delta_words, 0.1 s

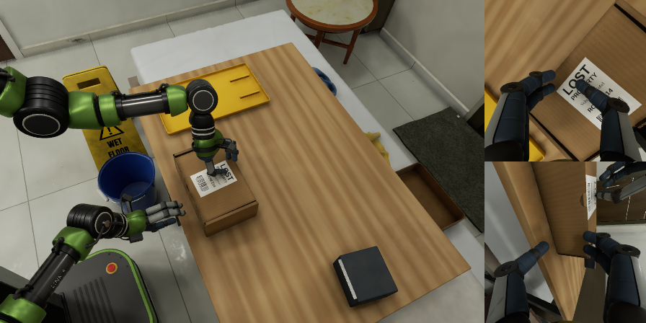R -152 888 376, 83 40 39, 40 -91 9, 52, tips 0 -34 145, 12 35 147, -12 35 147. L -11 842 520, 42 91 4, -44 24 -87, 30, tips 0 24 145, 12 -23 147, -12 -23 147. Base. Camera 1775, 3 85 53, 100 -4 0

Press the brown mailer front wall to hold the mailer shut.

R right 8 up 24 near 32 tipaway 8 cw 4 tipleft 7 close 1t500500500i500499500m500498500 L left 1 down 6 tipaway 0 open 1t500500500i500500500m500500500 B500500500
